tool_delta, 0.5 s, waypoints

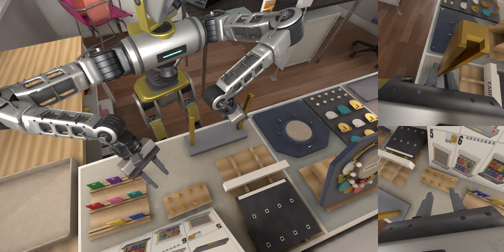R -107 534 165, 50 79 -36, -58 0 -81, 40. L 199 553 413, 63 74 22, 34 0 -94, 16. Base. Camera 1491, -2 83 55, 100 3 0

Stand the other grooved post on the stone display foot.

R500500500 L495500505500499500484 B500500500
